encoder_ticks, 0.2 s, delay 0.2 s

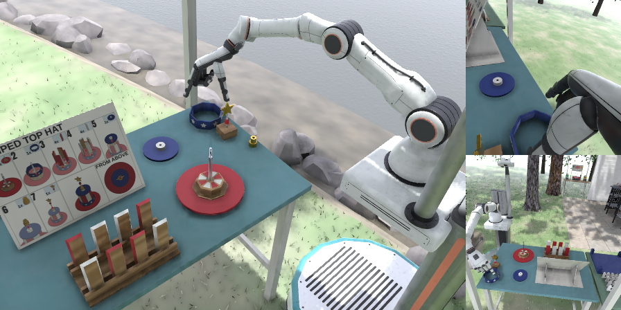R joints -2 65 47 27 68 -71, 817 205 920, -25 28 -93, 75 66 -1, 95, tips 22 -13 176, 22 146 177, 8 62 105, -14 57 94, -30 56 85. Torso joints 573. Base. Camera -240 1057 1857, 53 -51 -68, -66 -75 4
2021,2787,2582,2358,2817,1235,95,22,-13,176,22,146,177,8,62,105,-14,57,94,-30,56,85,573,0,0,2048

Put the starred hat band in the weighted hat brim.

2022,2798,2584,2375,2804,1220,95,21,-13,176,22,145,177,8,62,105,-14,57,94,-29,55,85,573,0,0,2048
